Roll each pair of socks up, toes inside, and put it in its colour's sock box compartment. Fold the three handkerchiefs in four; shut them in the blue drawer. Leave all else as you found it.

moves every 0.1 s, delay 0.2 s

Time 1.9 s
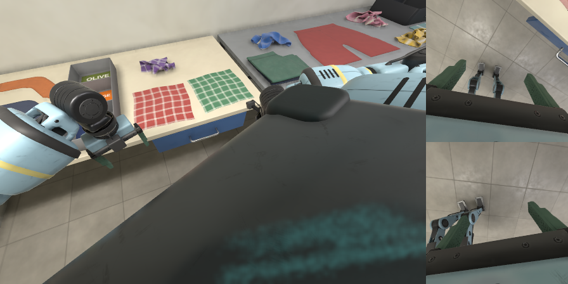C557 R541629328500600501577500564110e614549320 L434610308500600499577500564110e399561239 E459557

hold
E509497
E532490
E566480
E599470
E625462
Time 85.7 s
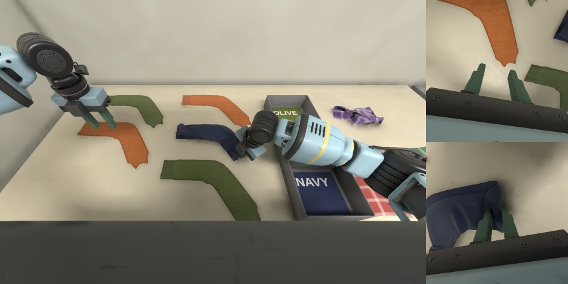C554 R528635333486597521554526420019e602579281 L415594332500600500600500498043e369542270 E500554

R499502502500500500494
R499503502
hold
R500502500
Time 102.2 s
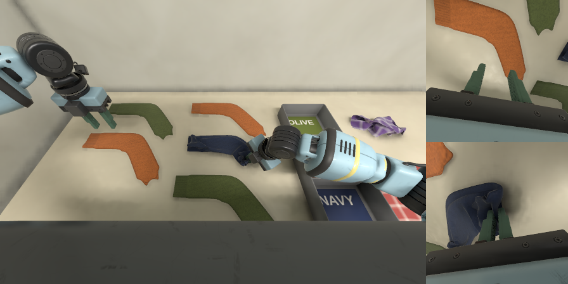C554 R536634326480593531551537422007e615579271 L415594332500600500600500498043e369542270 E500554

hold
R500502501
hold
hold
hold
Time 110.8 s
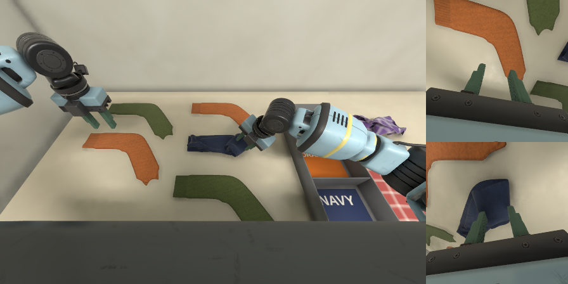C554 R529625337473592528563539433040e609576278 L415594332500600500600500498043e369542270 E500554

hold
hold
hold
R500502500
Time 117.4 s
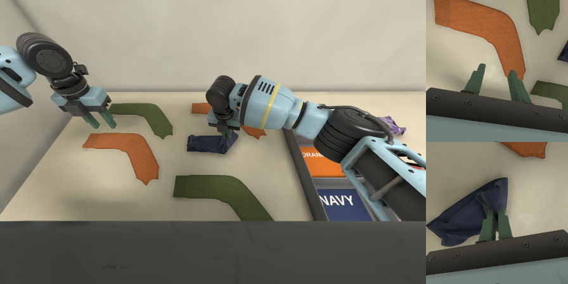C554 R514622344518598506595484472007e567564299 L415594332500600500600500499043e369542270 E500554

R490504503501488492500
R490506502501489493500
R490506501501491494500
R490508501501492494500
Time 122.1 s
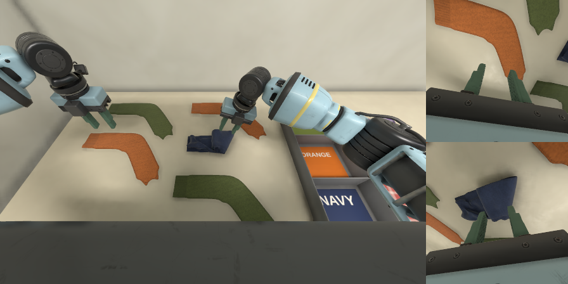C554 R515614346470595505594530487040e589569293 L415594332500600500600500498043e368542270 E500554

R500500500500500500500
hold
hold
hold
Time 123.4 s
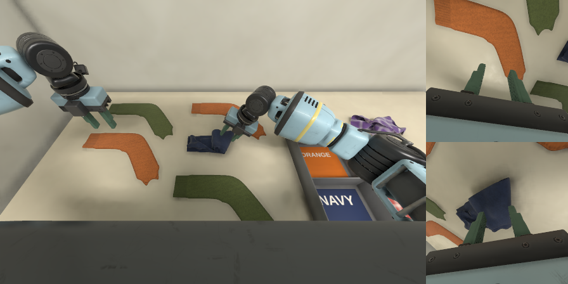C554 R515625346462592513586540468043e594575288 L415594332500600500600500498043e369542270 E500554

hold
R500500500
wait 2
R500503500
R500505500
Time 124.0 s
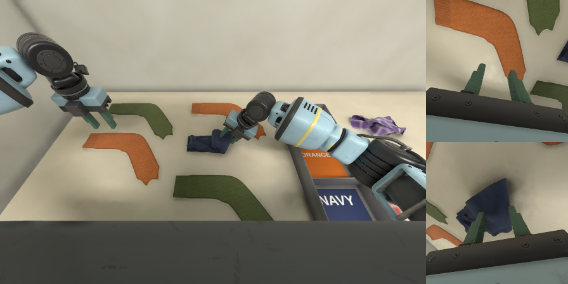C554 R515627346461591516584542465043e594578287 L415594332500600500600500498043e369542270 E500554

R500506500
R500506500
R500506500
R500506500
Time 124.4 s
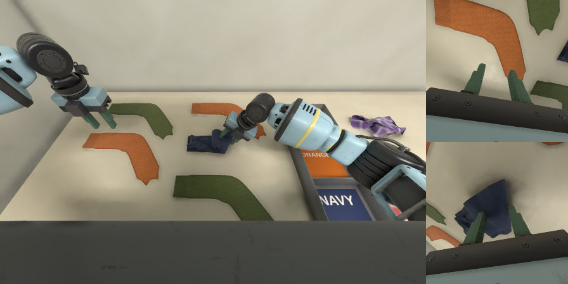C554 R515629346461591516584542465043e594579286 L415594332500600500600500498043e369542270 E500554

R500506500
R500506500
R500506500
R500506500
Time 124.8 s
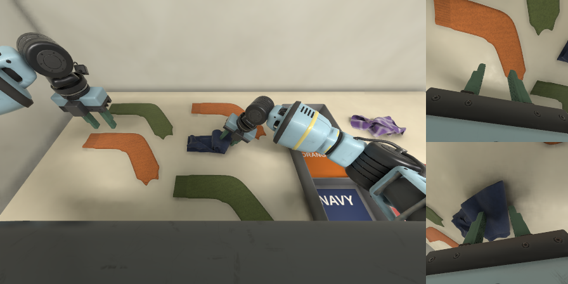C554 R515632346461591516584542465043e594580286 L415594332500600500600500498043e369542270 E500554

R500500500
hold
hold
hold
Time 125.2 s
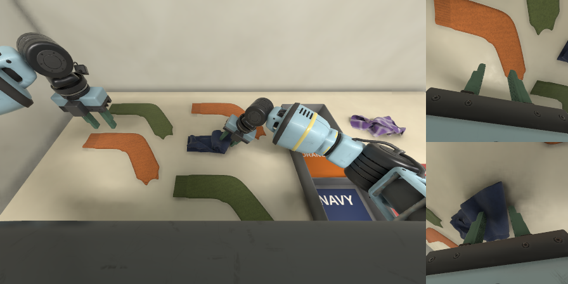C554 R515633346461591516584542465043e593580286 L415594332500600500600500498043e369542271 E500554

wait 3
R500501500
R500502500500500500490
R499502500
R498502501500500500483
R497501501
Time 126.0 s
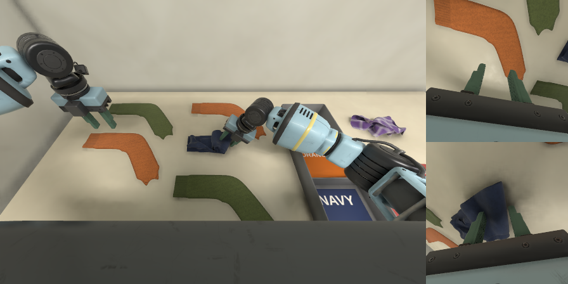C554 R515633347461591516584542465034e593580286 L415594332500600500600500498043e369542271 E500554

R497501501500500500490
R497501501
R498501501500500500492
R498502501500500500492
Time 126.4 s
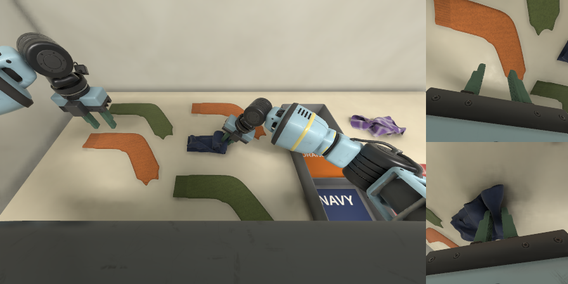C554 R514633347461591516584542465015e592581286 L415594332500600500600500498043e369542271 E500554

R497502501499500500495
R498502501499500500495
R499502500500500500495
hold
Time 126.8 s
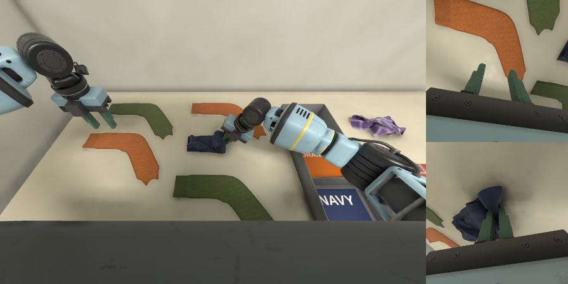C554 R513633347460590516583543465009e591581287 L415594332500600500600500498043e369542271 E500554

hold
hold
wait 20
R499498501499499496500
R498494502499498493500
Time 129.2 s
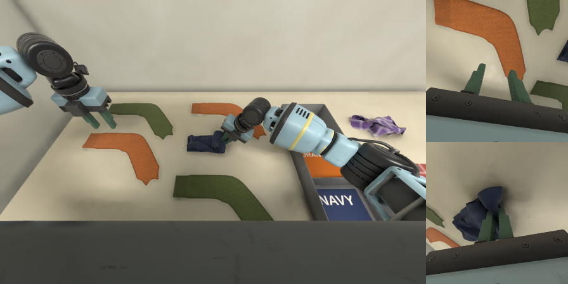C554 R513633347460590516583543465009e592581286 L415594332500600500600500498043e369542271 E500554

R495490503499497490500
R494486503499497487500
R493485502499496486500
R493487500499495487500
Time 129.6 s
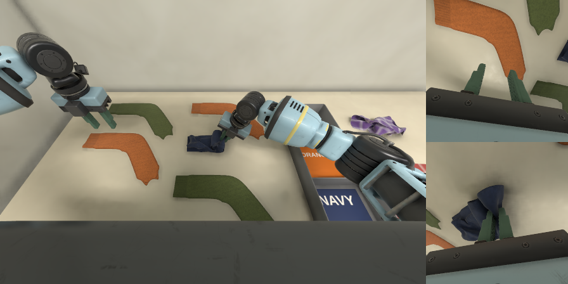C554 R511629348473595513590530468009e585576291 L415594332500600500600500498043e369542270 E500554

R491488499500494488500
R490489499501493489500
R487490498501492490500
R486491497501492491500
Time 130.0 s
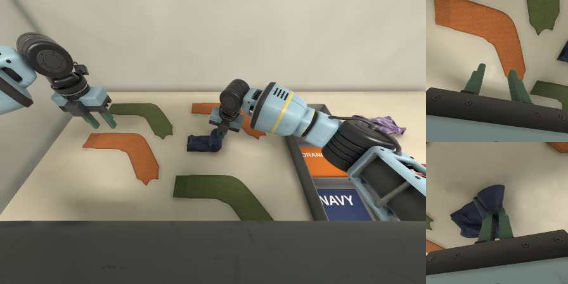C554 R507623348489599511596513476008e576570296 L415594332500600500600500498043e369542270 E500554

R484492495502492491500
R484493495502492491500
R486495495501493493500
R490496497501495495500
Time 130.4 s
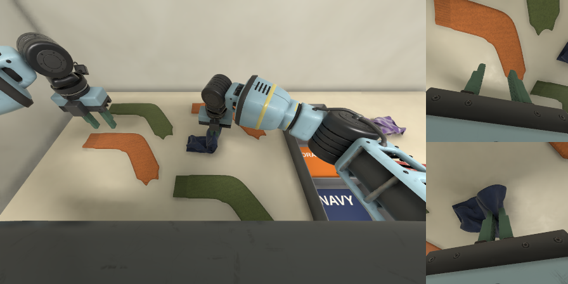C554 R501620346501599513599500487008e566566299 L415594332500600500600500498043e369542270 E500554

R495499498
hold
hold
hold
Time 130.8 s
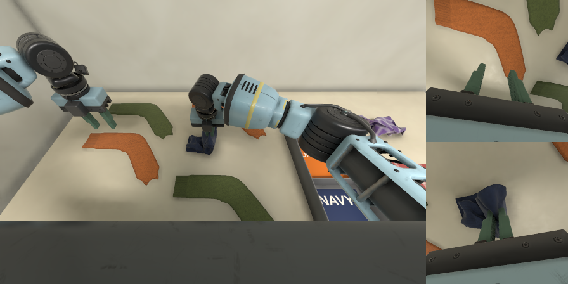C554 R498619346505599514600496491008e562564299 L415594332500600500600500498043e369542270 E500554

hold
R497500500500498498500
R493500500501497496500
R489501500502495495500
R487501499502493493500
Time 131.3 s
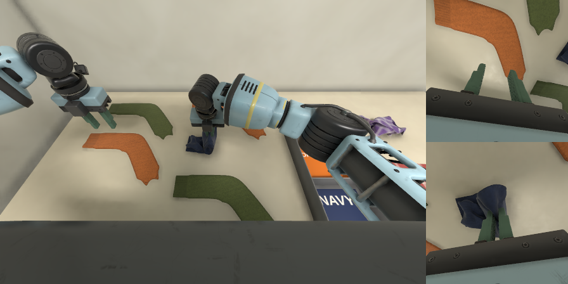C554 R497619346507599514600494493008e559564299 L415594332500600500600500499043e368542270 E500554

R487502500503493493500
R487503500503493493500
R488504499503493493500e478494499
R488504499503493493500
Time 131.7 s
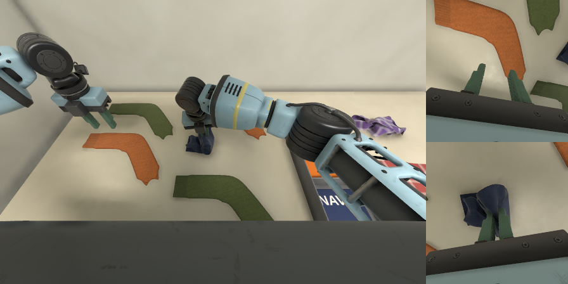C554 R492620346514597518599485501008e551563299 L415594332500600500600500498043e369542270 E500554

R488505500503494493500
R488507500502495494500
R489508499502495494500
R491509499503495494500
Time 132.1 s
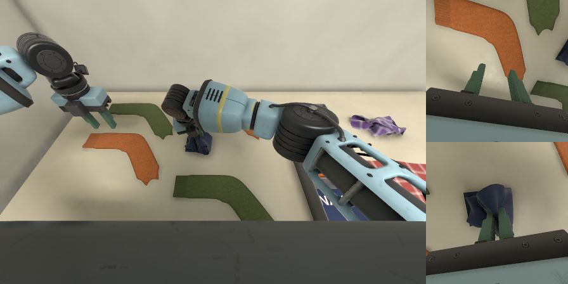C554 R487622346523594524596474510008e541561297 L415594332500600500600500498043e369542270 E500554

R493509499503496495500
R495507499501497497500
R497504500
hold
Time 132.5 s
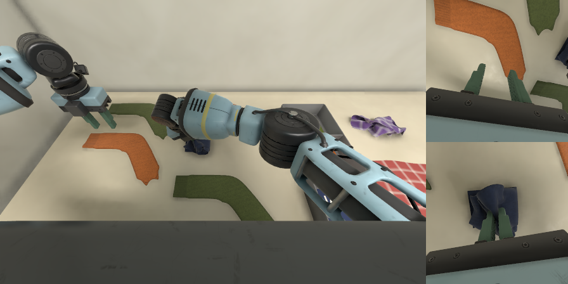C554 R483625345528592528593467514008e535563295 L415594332500600500600500498043e369542270 E500554

hold
hold
hold
R499499500500499499510
R497499499501499499518
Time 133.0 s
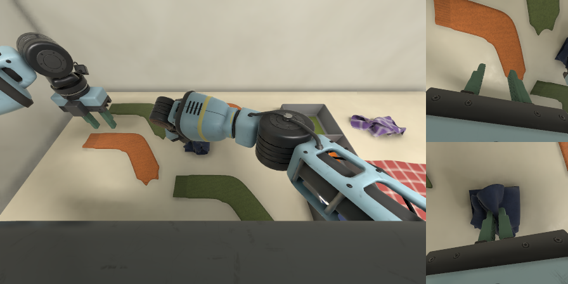C554 R482626345528592528593466515008e534563295 L415594332500600500600500498043e369542270 E500554

R496498499
R496499499
hold
R499500500
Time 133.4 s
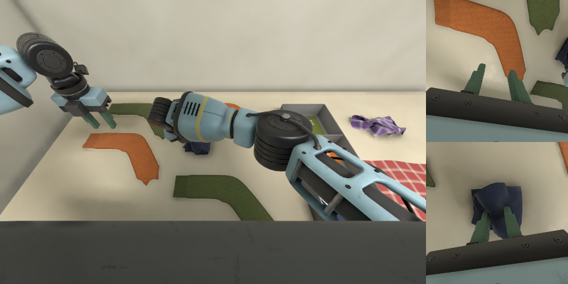C554 R481625345529591529593465515026e533562294 L415594332500600500600500498043e369542270 E500554

hold
hold
R496496499499500503505
R493491499499501507524
R495486499497503511500
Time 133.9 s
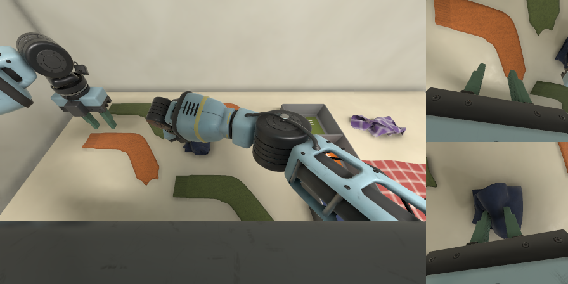C554 R481625345529591529593466516027e532562294 L415594332500600500600500498043e369542270 E500554

R501483500495505513528
R507481502494506514500
R511482503494506513530
R513483503493506511500
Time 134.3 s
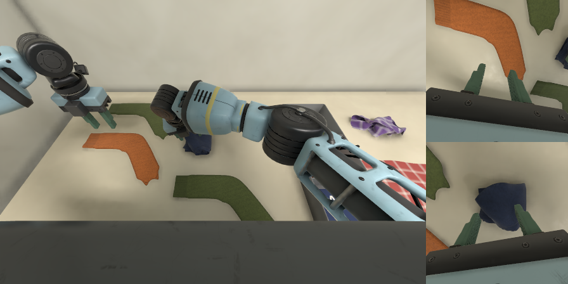C554 R480618345512597522598485511073e542561298 L415594332500600500600500498043e369542270 E500554

R514484502493506508518
R512488502494505505500e514494504
R509492502496503502500
R505496501498501501500
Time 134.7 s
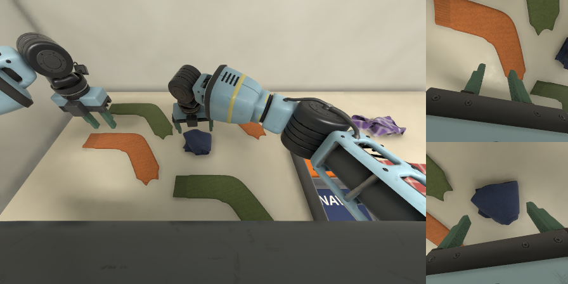C554 R485612346501599514600498504105e550560299 L415594332500600500600500498043e369542270 E500554

hold
hold
hold
hold
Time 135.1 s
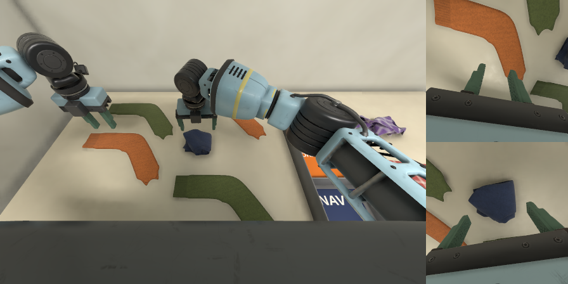C554 R487610346500599511600500503105e553559300 L415594332500600500600500499043e369542270 E500554

hold
R500505498499499500500
R499512496499498500504
R499519495499497500500
R499523495499496500500
R500526496499497500500
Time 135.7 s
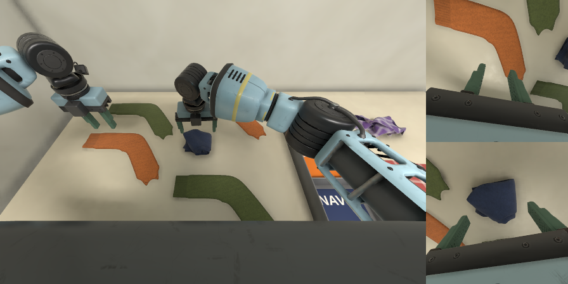C554 R487614345500600510600500504109e553560300 L415594332500600500600500498043e369542270 E500554

R500527497499498500500
R500526499
R500525500
R500521500
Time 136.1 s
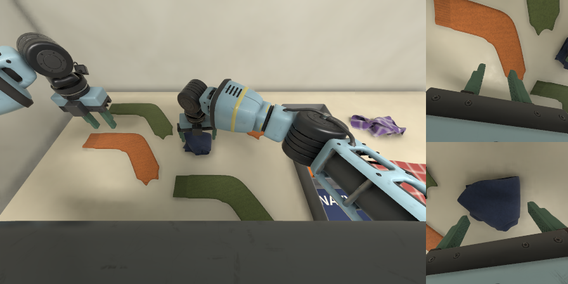C554 R487626344499600508600500509109e552567298 L415594332500600500600500498043e369542270 E500554

R501515500
R501508500
hold
hold
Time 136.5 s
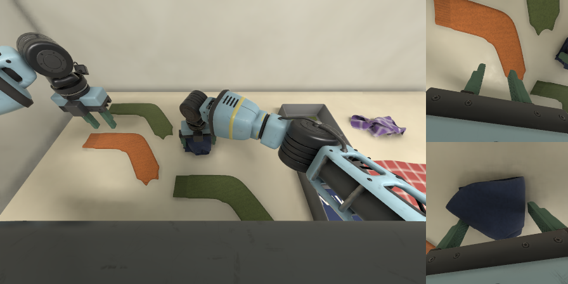C554 R487633343499600508600500509109e551571296 L415594332500600500600500498043e369542270 E500554

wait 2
R500501500
R500503500
R500505500
R499505500
R499505500
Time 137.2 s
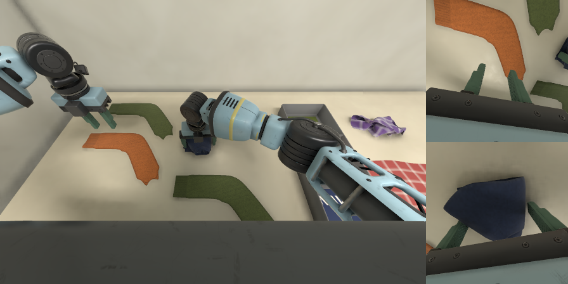C554 R487634344499600508600500509109e551571296 L415594332500600500600500498043e369542270 E500554

R500506500
R500500500
hold
hold
